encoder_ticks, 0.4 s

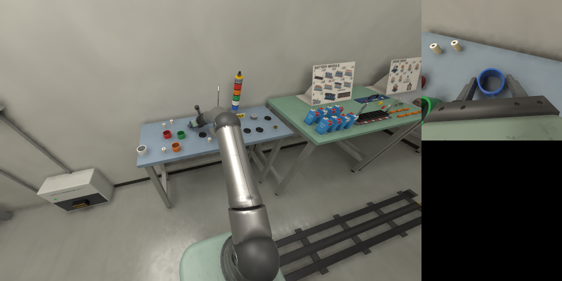R joints 7 61 6 65 63 21 96, 859 26 763, 70 32 -64, 42 -91 0, 67. Torso joints 380. Base. Camera 12 128 1395, 70 -20 -69, -27 -96 0
2127,2740,2113,2782,2764,2284,3136,67,380,0,0,2048

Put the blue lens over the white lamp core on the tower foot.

2124,2733,2108,2786,2761,2288,3143,42,380,0,0,2048
